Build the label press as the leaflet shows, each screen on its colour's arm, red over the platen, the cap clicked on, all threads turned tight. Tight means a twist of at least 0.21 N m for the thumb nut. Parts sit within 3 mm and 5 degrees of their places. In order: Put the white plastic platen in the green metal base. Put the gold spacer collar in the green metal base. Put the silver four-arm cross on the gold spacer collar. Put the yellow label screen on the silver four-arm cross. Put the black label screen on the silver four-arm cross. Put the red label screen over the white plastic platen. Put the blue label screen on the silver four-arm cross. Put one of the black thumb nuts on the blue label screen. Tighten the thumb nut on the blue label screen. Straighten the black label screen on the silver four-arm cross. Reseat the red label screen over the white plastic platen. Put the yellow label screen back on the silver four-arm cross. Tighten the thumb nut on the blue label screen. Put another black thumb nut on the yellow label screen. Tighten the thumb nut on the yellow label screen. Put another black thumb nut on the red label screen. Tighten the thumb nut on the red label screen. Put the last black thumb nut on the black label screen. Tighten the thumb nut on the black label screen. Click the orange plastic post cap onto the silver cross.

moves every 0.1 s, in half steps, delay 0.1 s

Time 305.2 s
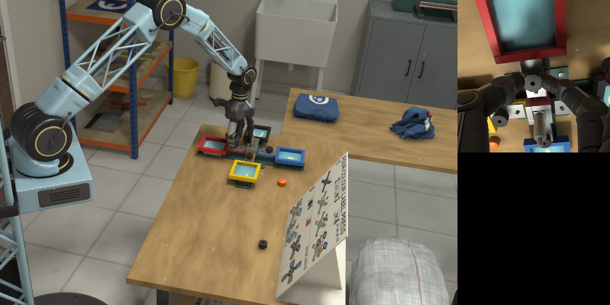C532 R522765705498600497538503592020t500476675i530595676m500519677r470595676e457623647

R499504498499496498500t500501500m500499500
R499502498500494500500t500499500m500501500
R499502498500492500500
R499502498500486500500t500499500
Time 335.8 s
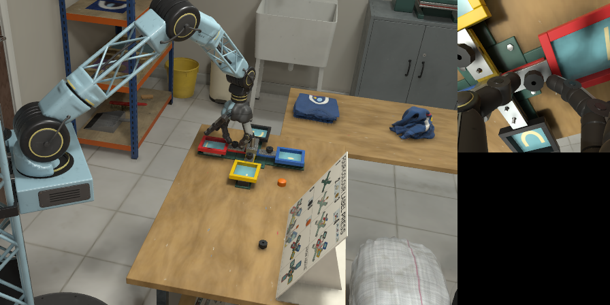C532 R522766705500600500419500558034t500470676i530617663m500527678r470615664e468624633

Ri500505495r500507495
Rt500502500i500506494m500497500
R500500500t500506500i500507494m500495500r500503497
Rt500509500m500495500
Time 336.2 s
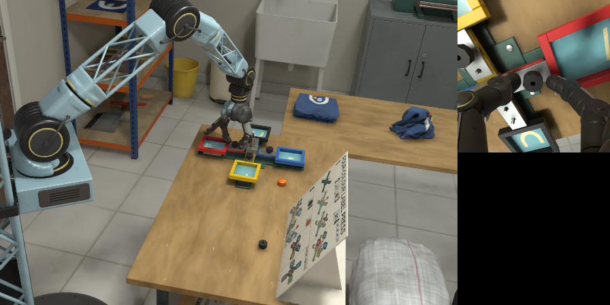C532 R522766705500600500419500559032t500471676i530618663m500526678r470623658e468624633

Rt500504500m500495500
Rt500498500m500495500
Rt500509497i500501499m500486495r500498501
Rt500521492i500497503m500470486r500493506
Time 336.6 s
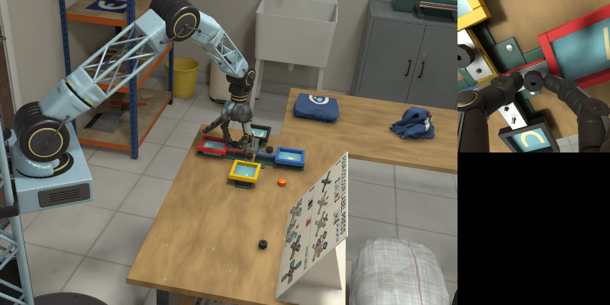C532 R522766705500600500419500559025t500474676i530623658m500522679r470624657e468624633

Rt500533485i500493506m500457475r500493506
Rt500529487i500490508m500461479r500492506
R500500500t500522491i500491507m500469485r500492506
R500502500500516500500t500516494i500491506m500477490r500492506
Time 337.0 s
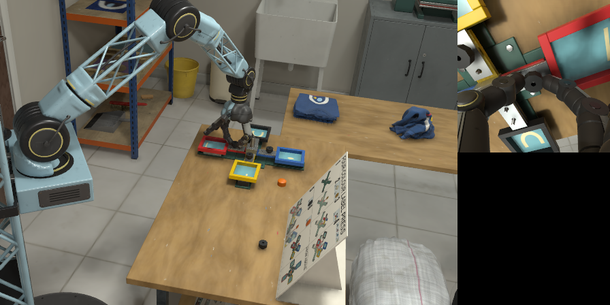C532 R522766705499600500419500559020t500477675i530616665m500520678r470616664e468624633

R500502500500554500500t500514495i500492505m500480492r500492505
R500502500499586498500t500515494i500493505m500477490r500492505
R501502502499598498500t500518493i500493504m500472488r500492505
R501502502502602499500t500522491i500495503m500468484r500492505
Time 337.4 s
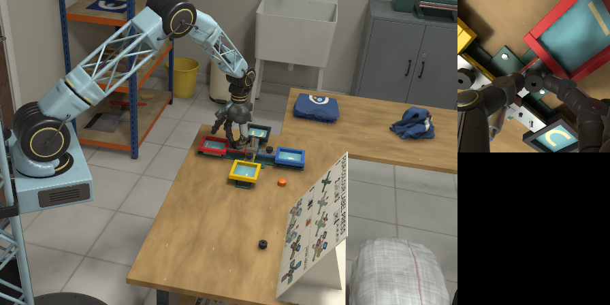C532 R522766705500600500451500587021t500476675i530607671m500521678r470606670e466624636

R500500500502604499500t500525489i500499500m500464481r500491504
R500500500500604500500t500527487i500499500m500460478r500495503
R500502500499592498500t500530486i500498501m500456475r500496502
R502500499499554498500i500496502r500497501
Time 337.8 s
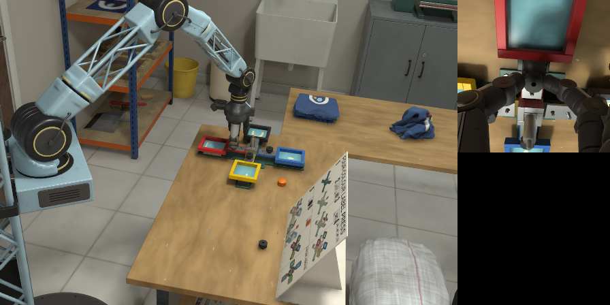C532 R522767705500600501523500597020t500477675i530602673m500521677r470598675e459622644

R502500499500518500500i500496502r500498500
Rr500498500
hold
Rt500520492m500469486
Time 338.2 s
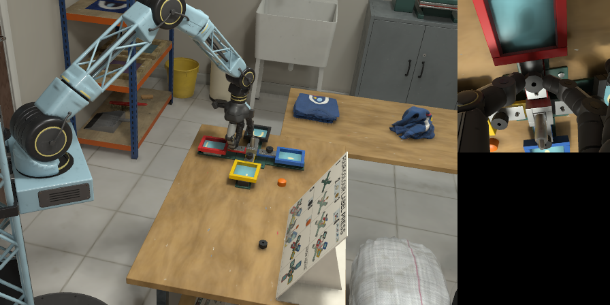C532 R522767705500600501538499593020t500477675i530598675m500521677r470594676e457622646

R502500499500498500500t500505499i500501500m500492498r500501500
R500500500500496500500t500499500m500500501
Rm500501500
R500502500498494501500t500500499
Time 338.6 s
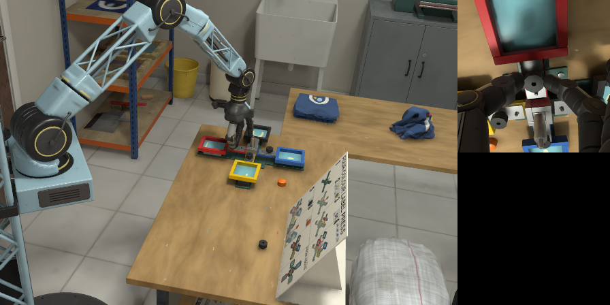C532 R522766705500600501536499593024t500475676i530600675m500522678r470595676e457622646

R500502500498488501500t500500499m500500499
R500502500500472500500t500497499m500503499
R500500500500440500500t500496500
R502498499500412500500
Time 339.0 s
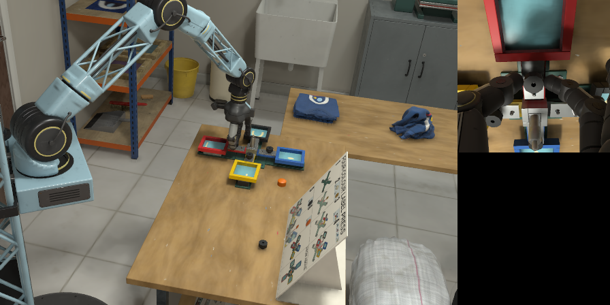C532 R522767705500600500521500598027t500473675i530600675m500524677r470595676e458622645

R500496500500398500500i500510494m500502501r500512494
R499496498500402500500t500499501i500513492r500519489
R499498498500438500500i500513491r500520488
R502500499500476500500i500512491m500501500r500516489
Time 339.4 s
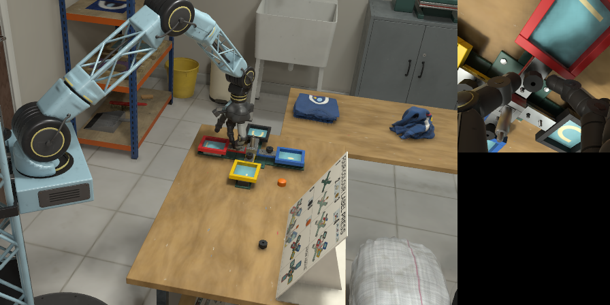C532 R522766705500600500454500589033t500471675i530609669m500527678r470609669e464623638

Ri500512491r500512491
Ri500510492
Rt500502500i500507494m500498500r500505496
Rt500505500m500494500
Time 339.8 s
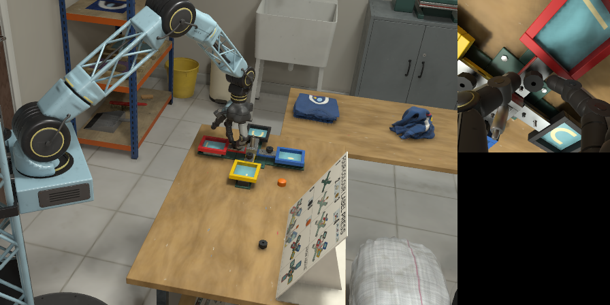C532 R522766705500600500450500587034t500471676i530622659m500528678r470623658e465623637

Rm500495500
Rt500505500m500495500
Rt500502500m500495500
Rt500505499i500499501m500492498r500500499
Rt500517493i500494505m500475489r500498502
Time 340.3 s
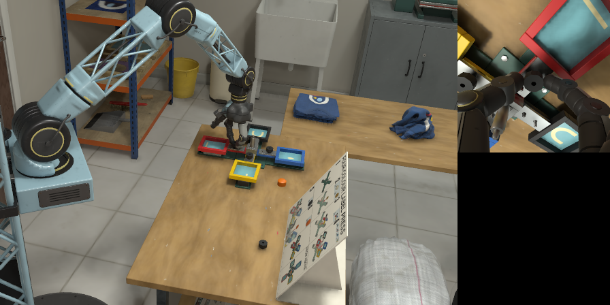C532 R522766705500600500450500587024t500475676i530625657m500522679r470624658e465623637

Rt500528487i500493506m500460478r500494505
Rt500530486i500492506m500457475r500493506
R500500500t500530486i500492506m500456475r500491507
R500502500500506500500i500492506r500492506e495500510
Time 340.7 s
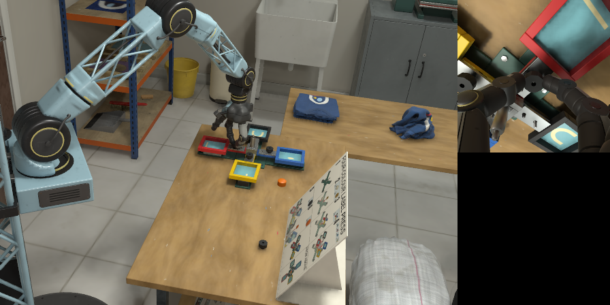C532 R522766705500600500450500587020t500477675i530617663m500520677r470616664e465623637

R500502500500534500500t500530486i500492505r500494504
R500502500500566500500i500492505
R500502500500582500500i500492505r500496502
R502502499500584500500i500492505r500495503
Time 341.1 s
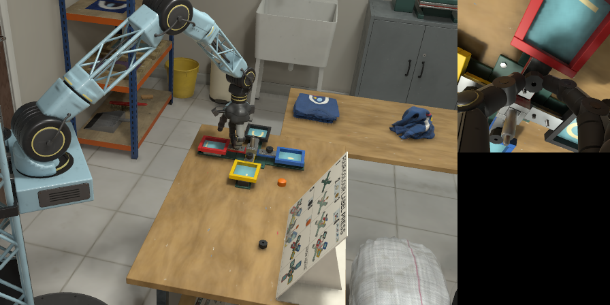C532 R522766705500600500479500598020t500477675i530607670m500520677r470609669e463623640

R502502499499584498500i500492505r500494504
R502500499499580498500i500493503r500494503
R502500499500552500500
hold
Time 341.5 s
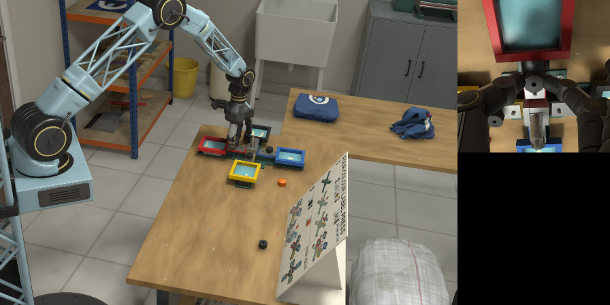C532 R522766705500600500534500594020t500477675i530598675m500521677r470601674e457622646

R502502496i500498501r500497501
R502502496499502498500r500496502
Rr500495502
hold
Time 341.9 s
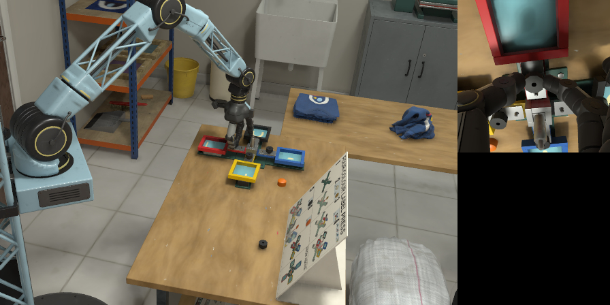C532 R522767705500600500537500593020t500477675i530595676m500521677r470598675e457622646

Rt500523490m500465483
Rt500508498m500487496r500501499
R502502499500498500500t500499500m500499500r500503499
R502502499500496500500m500499500
R502502499500496500500t500499500m500500499
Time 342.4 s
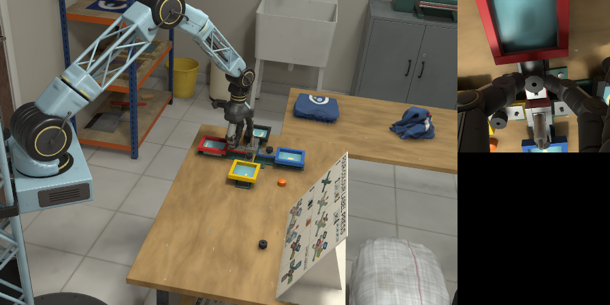C532 R522766705500600501536499593023t500476676i530595676m500522678r470596675e457622646

R502502499500490500500
R502502499500480500500t500498499m500502499
R502498499498456501500t500496500m500503500
R498496501498438501500t500496499m500503500
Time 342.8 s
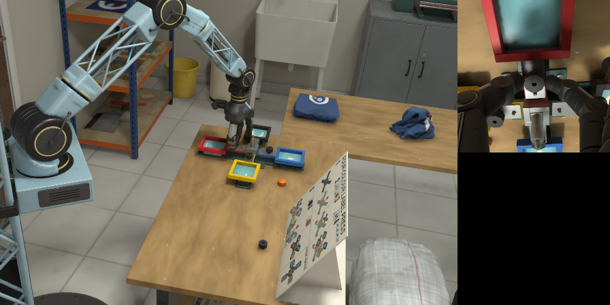C532 R522767705500600501529499596026t500475675i530595676m500524677r470598675e458622645

R498496501500454500500t500498500i500507496r500506497
Rt500499500i500517491r500516490
R500500500500498500500t500499501i500520488r500516490
R500500500i500519488r500516489
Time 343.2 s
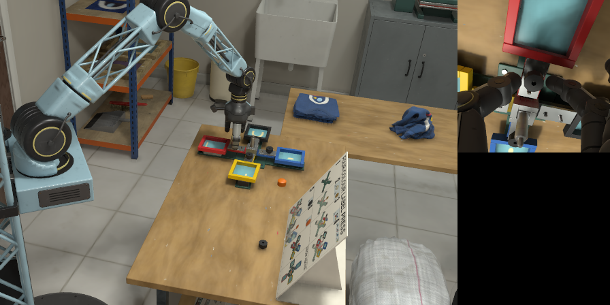C532 R522766705500600500499500600032t500471675i530602673m500527678r470604672e460622642

Rt500500501i500515488m500500501r500515489
R500498497t500504500m500496500
R500500497t500505500m500492500
Rt500505500m500495500
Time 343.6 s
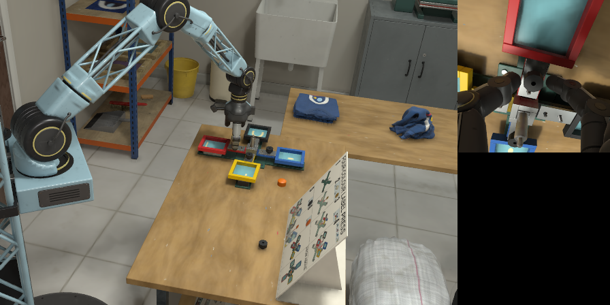C532 R522766705500600500499500600032t500471676i530620661m500526678r470623658e460622642

Rt500505500m500501500
R500500500t500505500m500501500
Rt500501500m500498500
Rt500511496i500503497m500480493r500498502
Rt500522490i500499500m500464483r500494505
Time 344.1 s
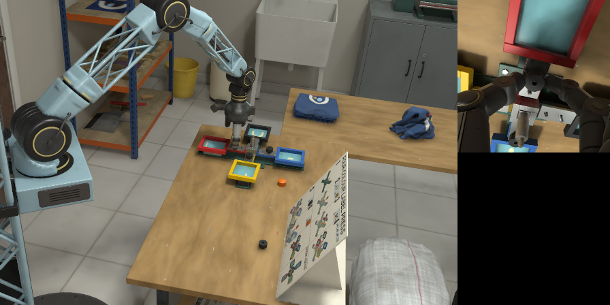C532 R522766705500600500499500600024t500477676i530619662m500524678r470625657e460622642

Rt500530485i500496503m500455474r500492507
Ri500495504m500457476r500492506
R500500497i500496503r500492506
R500504497500502500500m500457476r500492506
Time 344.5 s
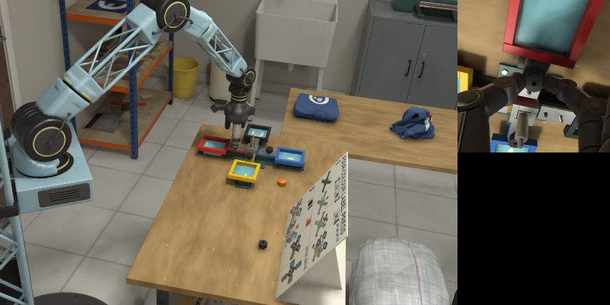C532 R522766705500600500499500600019t500478675i530612668m500521677r470618663e460622642

R502504496500522500500i500498501m500456476r500492505
R502502496500542500500t500529486i500498501m500455475r500492505
R500502494499554498500i500497502r500494504
R500502494499554498500i500495503r500493504
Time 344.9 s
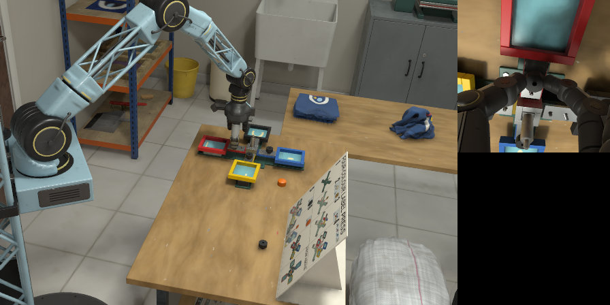C532 R522766705500600501513499599019t500479675i530609670m500521677r470607670e459622643

R499502496500536500500
Ri500498501m500454474r500497501
Ri500498501r500497501
Ri500498501r500497501
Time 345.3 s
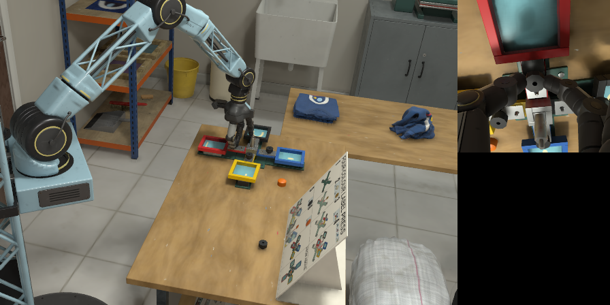C532 R522766705500600501536499593019t500479675i530604672m500521677r470601674e457622646

Rt500522490m500464482
Rt500508498i500501500m500487496r500501500
R500500494t500499500m500499500r500502499
Rm500499500r500502499
R502504496t500499500i500500499m500499500
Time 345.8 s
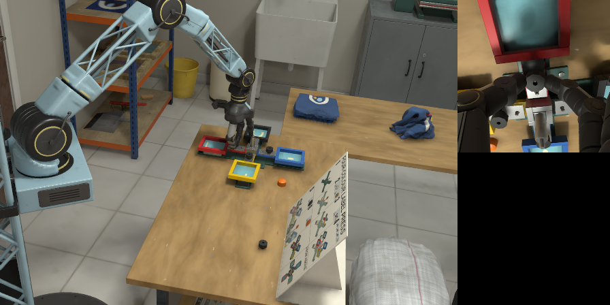C532 R522766705500600501536499593022t500478675i530605672m500524678r470599674e457622646

R500502497t500499500i500499500m500499500
R500496497t500497500m500500499
R500478497t500491500i500510494m500504499r500508495
R500460497t500489501i500514491m500508499r500515490
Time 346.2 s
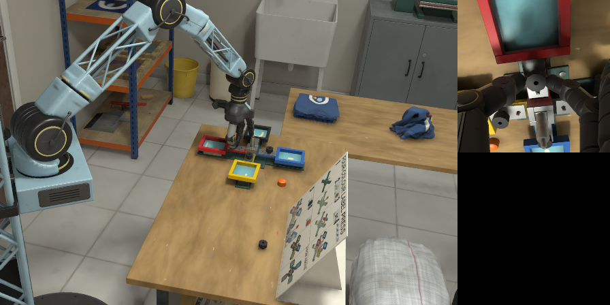C532 R522766704500600501538499593026t500477675i530599676m500526679r470600674e457621646

R500432494t500487501i500521485m500512499r500518488
R501412486498498501500i500514490m500508500r500516489
R508404459498494501500t500494500r500510492
R513412429498492501500r500505495
